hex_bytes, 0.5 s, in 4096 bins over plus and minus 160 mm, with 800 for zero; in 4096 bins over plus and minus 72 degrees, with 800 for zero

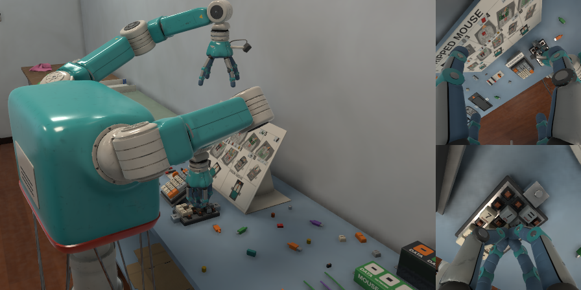R -52 661 1155, 2 100 0, 49 0 -87, 1, tips 0 -7 122, 7 0 121, 0 7 121, -7 0 121. L 8 295 1334, 0 100 0, 57 0 -82, 126, tips 0 73 123, 73 0 123, 0 -73 123, -73 0 123. Base. Camera 702, 0 37 93, 100 -1 0

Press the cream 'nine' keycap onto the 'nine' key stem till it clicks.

80180A7B2800800800FFF8008DD75F6CC80070C8006D170A93680070B800800800800800800000800800800800800800800800800800800800800800800
